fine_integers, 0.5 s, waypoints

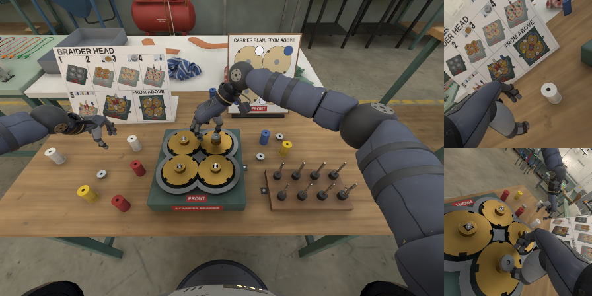R 550 46 108, 1 0 -100, -21 98 0, 37, tips 11 22 124, 23 74 126, 6 74 125, -10 40 66, -22 39 60. L 570 418 61, 0 0 -100, -100 -4 0, 50, tips 15 -14 124, 24 -79 126, 6 -79 125, -10 -40 66, -21 -39 59. Base. Head 0 52. Camera 126 0 571, 62 0 -79, 0 -100 0
55005,4559,10768,-3387,31172,-21,3728,1099,2219,12362,2344,7450,12585,610,7443,12542,-1007,4024,6608,-2167,3867,5971,57023,41836,6103,22634,-21773,24,5009,1456,-1420,12430,2366,-7924,12567,648,-7934,12531,-1008,-4012,6616,-2094,-3882,5934,0,0,0,0,9021

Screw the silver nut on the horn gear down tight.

53727,2472,10714,-3393,31185,-25,4288,1503,1632,12415,2348,7537,12600,603,7371,12559,-1014,4028,6577,-2143,3864,5977,56986,41847,6114,22639,-21772,25,4997,1457,-1403,12429,2334,-8015,12567,641,-8019,12525,-1018,-4007,6597,-2073,-3875,5961,-19,0,3,7,9023
